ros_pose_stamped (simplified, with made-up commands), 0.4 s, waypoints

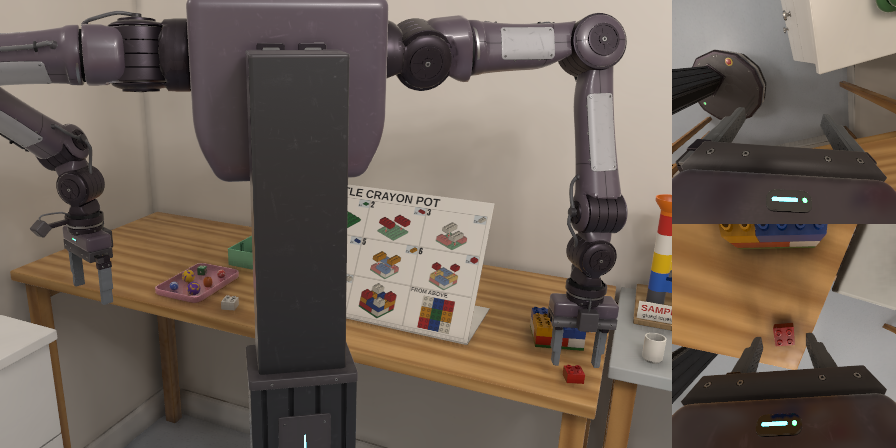R -26 -524 43, 0 1 -100, -26 -97 -1, 62. L 232 367 134, 0 0 -100, 82 57 0, 110. Base. Camera -1033 104 663, 94 -16 -31, -17 -99 1
right_pose: {position: {x: -0.0257, y: -0.5242, z: 0.0431}, orientation: {x: -0.992, y: 0.129, z: 0.001, w: 0.005}}
right_gripper: {position: 0.0621}
left_pose: {position: {x: 0.2319, y: 0.3667, z: 0.1340}, orientation: {x: -0.464, y: -0.886, z: -0.001, w: 0.002}}
left_gripper: {position: 0.1100}
base: {forward: 0.0000, left: 0.0000, turn_left: 0.000}

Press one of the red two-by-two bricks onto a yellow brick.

right_pose: {position: {x: -0.0259, y: -0.5241, z: 0.0187}, orientation: {x: -0.992, y: 0.129, z: 0.000, w: 0.000}}
right_gripper: {position: 0.0205}
left_pose: {position: {x: 0.2321, y: 0.3663, z: 0.1340}, orientation: {x: -0.464, y: -0.886, z: -0.001, w: 0.003}}
base: {forward: 0.0000, left: 0.0001, turn_left: 0.000}
